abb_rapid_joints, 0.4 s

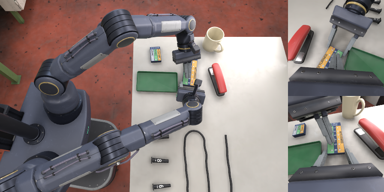R joints -34 92 -12 21 46 56 103, 595 325 18, 0 77 -63, 100 0 0, 60. L joints 9 50 -41 66 54 77 59, 582 363 43, 26 -58 -77, -91 -41 0, 0. Torso joints 477. Camera 457 -78 885, -6 35 -94, 99 16 0
T_ROB_R: MoveAbsJ [-33.6,92.5,-12.5,21.0,46.3,55.8,102.5], vmax, fine, tool0;
T_ROB_R: g_MoveTo 59.9;
T_ROB_L: MoveAbsJ [8.6,49.7,-40.8,65.9,53.9,77.2,59.0], vmax, fine, tool0;
T_ROB_L: g_MoveTo 0.4;
Set_torso [476.6];

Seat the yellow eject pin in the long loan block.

T_ROB_R: MoveAbsJ [-33.6,92.5,-12.4,21.0,46.4,55.8,102.4], vmax, fine, tool0;
T_ROB_R: g_MoveTo 49.8;
T_ROB_L: MoveAbsJ [8.6,49.8,-40.8,65.8,53.9,77.1,59.1], vmax, fine, tool0;
T_ROB_L: g_MoveTo 14.8;
